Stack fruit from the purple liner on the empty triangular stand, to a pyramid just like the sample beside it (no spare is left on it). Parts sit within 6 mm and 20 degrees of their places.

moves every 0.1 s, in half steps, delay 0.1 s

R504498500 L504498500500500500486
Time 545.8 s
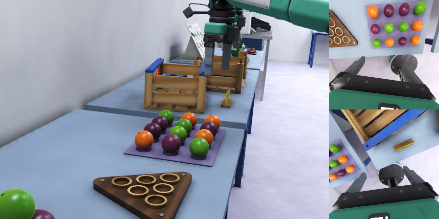C516 R563536624500600501548500588110e630495689 L537540511500600500548500588110e592499438

L502508504
L501524508500502500484
L499548512500504500500
L497570516500506502486
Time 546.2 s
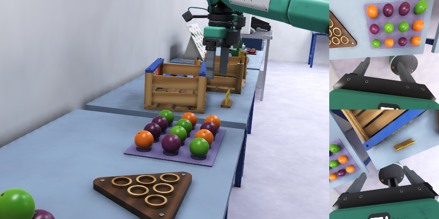C516 R564536624500600501548500588110e630495688 L537543512500600500549500587082e592499438

L496588520500508502500
L494596524500510500500
L494594522500510500500
L494588522502510500500
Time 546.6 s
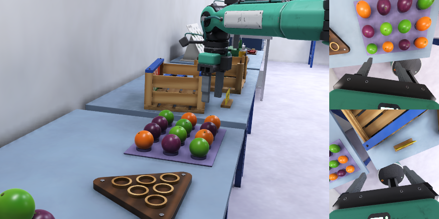C516 R564536624500600501548500588110e630495688 L535562516500600499554500584068e589500440

L496574518502508500500
L499558516500506502500
Re500502498 L501544510500504502500e480498516
L501530508
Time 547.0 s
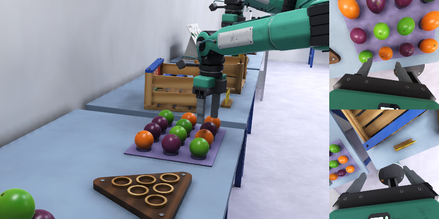C516 R563536624500600501548500588110e630495688 L534577520500600500558500581068e584502444

L500514504
L502506502
hold
hold
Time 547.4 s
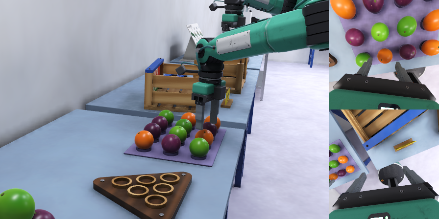C516 R564536624500600501548500588110e630495688 L533581520500600500559500581068e583501446

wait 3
L504496500
L504494502
hold
L504496500
L504498500
hold
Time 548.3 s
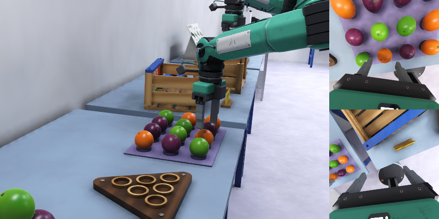C516 R564536624500600501548500588110e630495688 L533581520500600500559500581068e583501446

L500508502
L498522502500500500497
L498538500
L500546500500500500497
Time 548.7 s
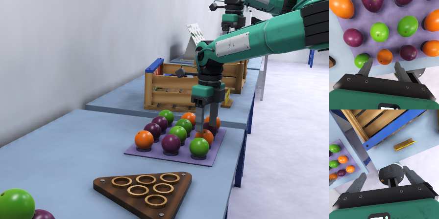C516 R564536624500600501548500588110e630495688 L533584521500600500559500581065e582502446

L502544500
L502532500500500500497
L502518502
L502506500500500500497
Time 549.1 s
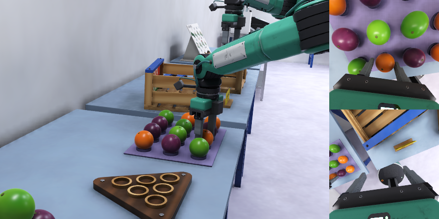C516 R564536624500600501548500588110e630495688 L533592521500600500559500581059e580503448

hold
L502498500500500502497
hold
L502498500500500500497
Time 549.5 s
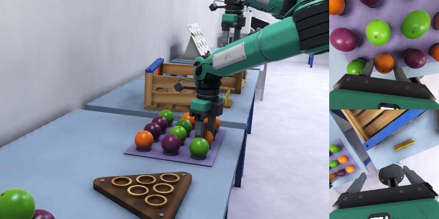C516 R564536624500600501548500588110e630495688 L533593521500600500559500581055e580504448

hold
L502496500500500500497
L502484500500500500497
L502466500500500500497
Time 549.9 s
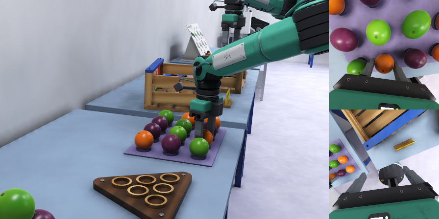C516 R563536624500600501548500588110e630495688 L532593520500600500559500581053e580504448

L501444494500500502497
L496424482500498502497
L484424454500494500497
L473444423500490500500
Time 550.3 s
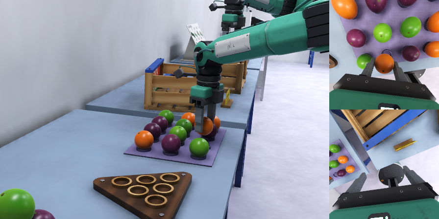C516 R564536624500600501548500588110e630495688 L531581518500600500558500581053e583502445

L465468400498486500497
L463484394498484500500
L462494392500484500500
L462496392500484500500
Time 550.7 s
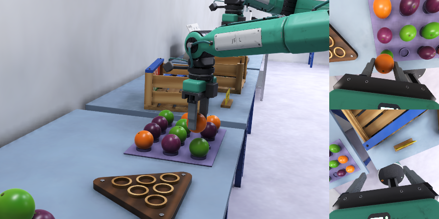C516 R564536624500600501548500588110e630495688 L524575497500600500549500587053e592503438

L461494394498484500500
L461494394498484502500
L461494394500484502500
L462496392500484502500
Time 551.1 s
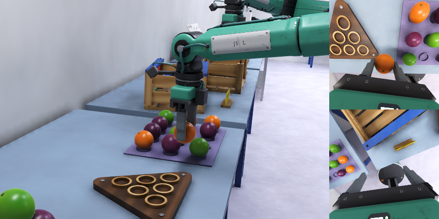C516 R563536624500600501548500588110e630495689 L515575475500600500539500592053e597503435

L461496394498484502500
L461498394498486502500
L466508405498488500500
L473522423498492500500
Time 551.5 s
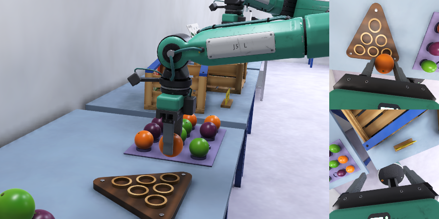C516 R564536624500600501548500588110e630495689 L507575452500600501529499596053e597503435

L482530450e475498514
L494532475e481498510
L501522494500500502500e485498507
L502510500e490500505
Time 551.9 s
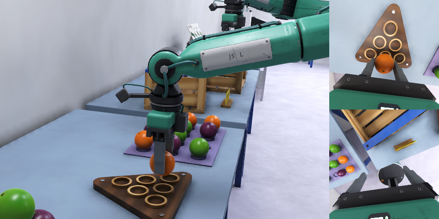C516 R563536624500600501548500588110e630495689 L504582443501600500527500596053e594503437

L502500502e492500503
Le491502505
hold
L504496500
hold
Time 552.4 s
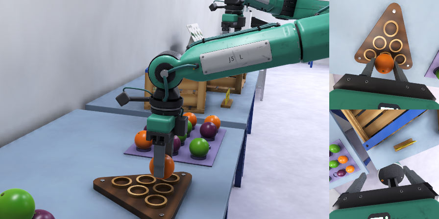C516 R563536624500600501548500588110e630495689 L503583443500600500526500596053e593503437

hold
L510512505
L513528507
L512534505
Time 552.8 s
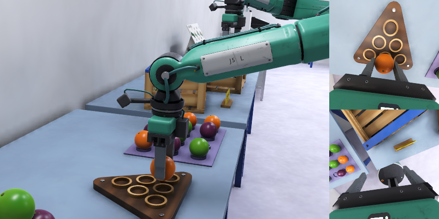C516 R564536624500600501548500588110e630495689 L504585444500600500526500596053e593503437

L506526503
L504514500
L504504500500500500510
hold
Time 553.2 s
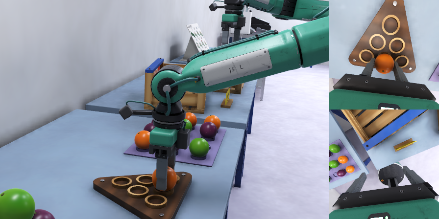C516 R563536624500600501548500588110e630495689 L505590444500600500526500596053e593504438

hold
hold
L502498500
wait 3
L504480502500500500505
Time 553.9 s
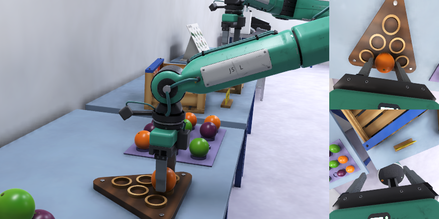C516 R563536624500600501548500588110e630495689 L505590444500600500526500596063e593504438

L504460502
L501436508
L498422518
L490426547
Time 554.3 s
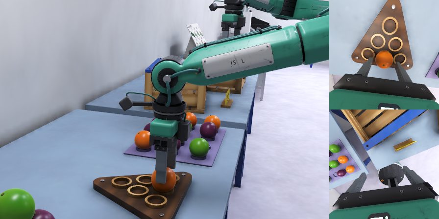C516 R563536624500600501548500588110e630495689 L505583444500600500526500597068e594503436

L485442573
L479460597
Re497502494 L479478603e455488532
L479488604e450488540
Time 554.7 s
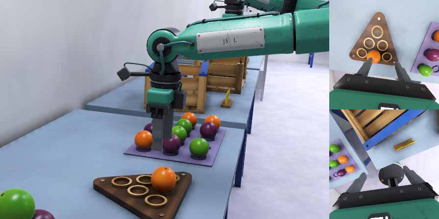C516 R564536624500600501548500588110e630495689 L502571458500600500526500596068e592502438

L479490604e450488544
L481492605e448490545
L479490604
L478492606
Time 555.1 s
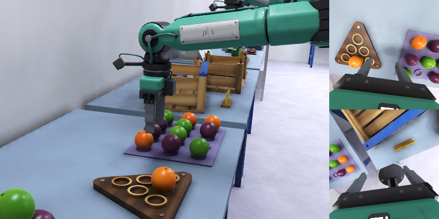C516 R563536624500600501548500588110e630495689 L497570479500600500526500596068e582500446

L479494604
L481504601
L482518593
L488536571e459506555
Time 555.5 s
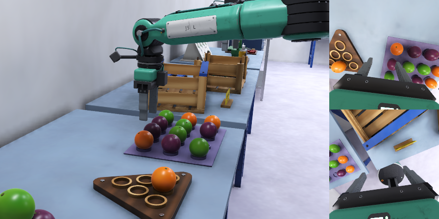C516 R563536624500600501548500588110e630495689 L491569501501600500526500596068e572499457

L494550544e472510540
L498546520e482514526
L501534506e491512515
L504516500
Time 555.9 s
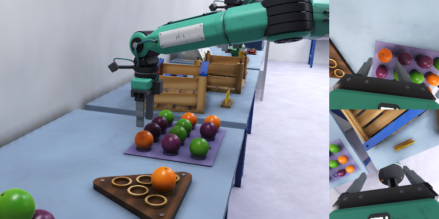C516 R563536624500600501548500588110e630495689 L489579512501600500526500596068e566501465

L504504500
hold
hold
hold
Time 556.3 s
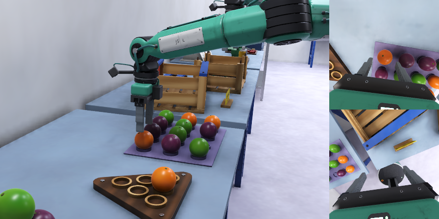C516 R564536624500600501548500588110e630495689 L489581512500600500526500596068e566501465

L504512502
L506528505500498502497
L506542505
L504542502500500500497
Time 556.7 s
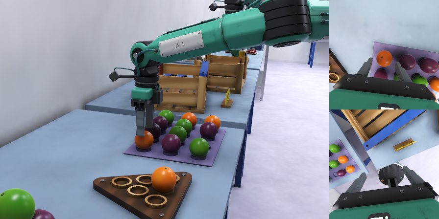C516 R564536624500600501548500588110e630495689 L489585512500600500526500597065e565502466

L504536500500500500497
L502524498
L504512500500500502497
hold
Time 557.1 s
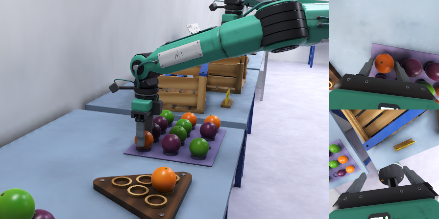C516 R563536624500600501548500588110e630495689 L489593512500600500525500597059e565505467

L504496502500500500497
L502496500
L502496500500500500497
hold
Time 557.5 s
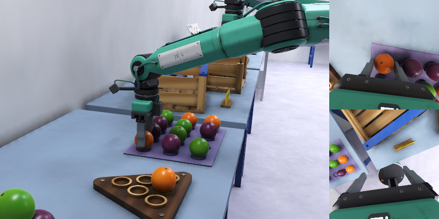C516 R564536624500600501548500588110e630495689 L489593512500600500525500597055e565506467

L502494500500500500497
L502478500
L502458500500500500497
L505438486500500500497e507478487
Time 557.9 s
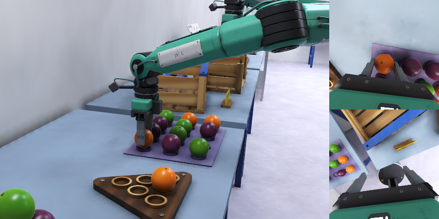C516 R563536624500600501548500588110e630495689 L489591512500600500526500597054e565505467

L507426466500500500497e518474476
L508438434500500502497e525484462
L510460409500500500497e536492455
L512480393500500500497e536498455
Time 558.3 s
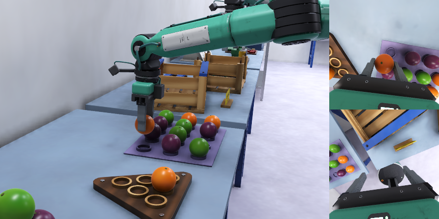C516 R564536624500600501548500588110e630495689 L490578503499600500526500597053e569501461

L512490389
L512496391500498500497
L514496389
L514496391
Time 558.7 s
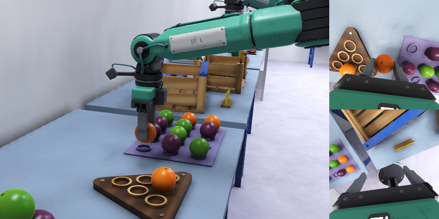C516 R563536624500600501548500588110e630495689 L492577480500600501525500597053e577501451

L514498393
L511506405498500500497
L509512424
L506520452
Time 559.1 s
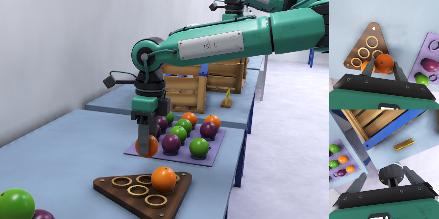C516 R564536624500600501548500588110e630495689 L494578458500600500525500597053e584502445

L506524480
L504516496
L504506500
hold
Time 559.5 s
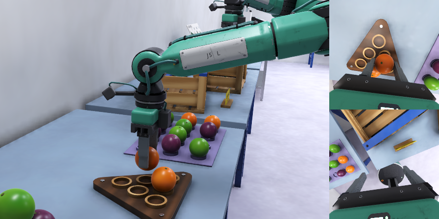C516 R563536624500600501548500588110e630495689 L495583454500600500525500597053e584503444

hold
hold
L504512502
L504528502
L504532502
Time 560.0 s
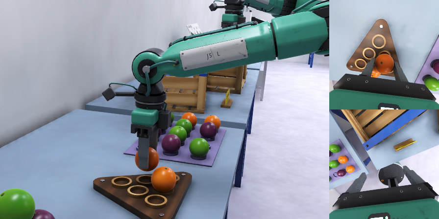C516 R564536624500600501548500588110e630495689 L495584454500600500525500597053e584503444

L504524500
L504512500
L504504500500500500510
hold
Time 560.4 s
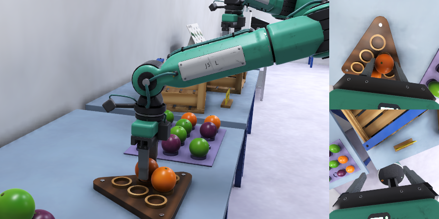C516 R563536624500600501548500588110e630495689 L495590454500600500525500597053e583505445

hold
hold
hold
hold
L502478500500500502505
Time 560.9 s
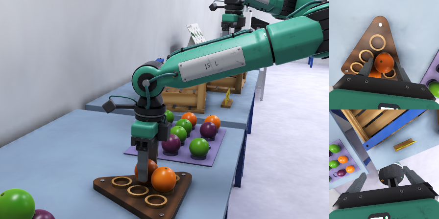C516 R564536624500600501548500588110e630495689 L495590454500600500525500597063e583505445

Re497502494 L504456502e502486498
L509434511500496500500
L520424524500492500500
L538434550500482500500
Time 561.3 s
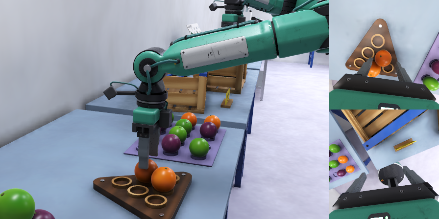C516 R564536624500600501548500588110e630495689 L495581455500600500523500597068e585502444

L554456573500474500500
L564480590500468500500
L568494594500468498500
L568502594502468498500
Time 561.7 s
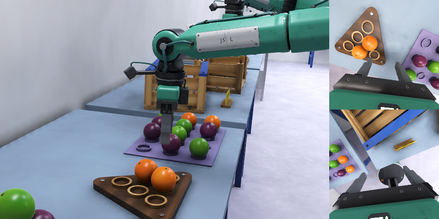C516 R564536624500600501548500588110e630495689 L506573471499600499504501600068e592502438

L568504594502468498500
L568506592502468500500
L566506592500470500500
L559512582502476498500
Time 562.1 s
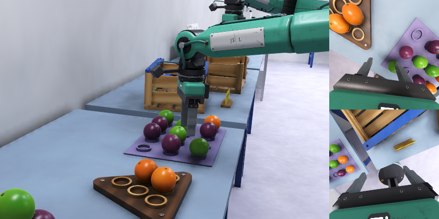C516 R564536624500600501548500588110e630495689 L519574489499600499482500598068e594502437

L548520567502484498500
L530526541
R502498500 L516526520
L507518507500500500500
